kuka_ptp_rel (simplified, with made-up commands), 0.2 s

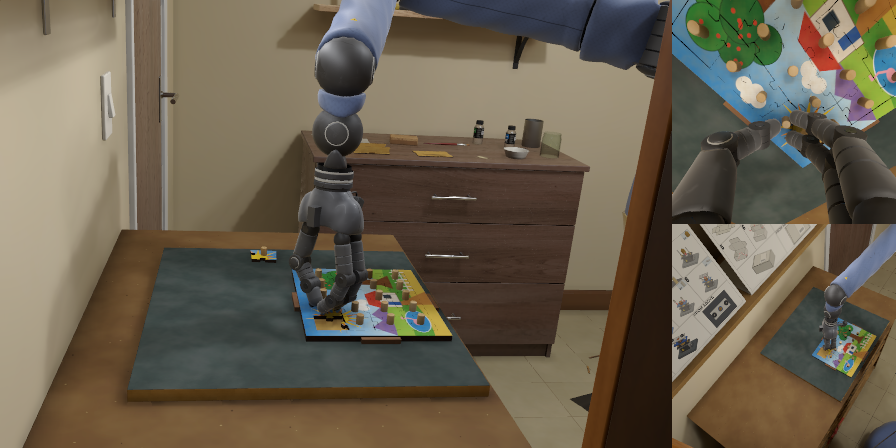R joints 102 29 -114 113 -65 1 34, 686 -66 51, 3 8 -100, -74 67 3, 8, tips 0 -16 177, 15 16 178, -15 13 178. Torso joints 725. Base. Camera 784 990 510, -10 -95 -30, -99 8 7

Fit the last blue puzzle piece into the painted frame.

PTP_REL {A1 0.34, A2 0.08, A3 0.26, A4 0.24, A5 -0.29, A6 0.32, A7 0.20}
GRIP(24.0)
SET_thumb({thumb_x 0.0, thumb_y -6.8, thumb_z -0.1})
SET_index({index_x 0.0, index_y 3.2, index_z -0.1})
SET_middle({middle_x 0.0, middle_y 6.2, middle_z 0.0})
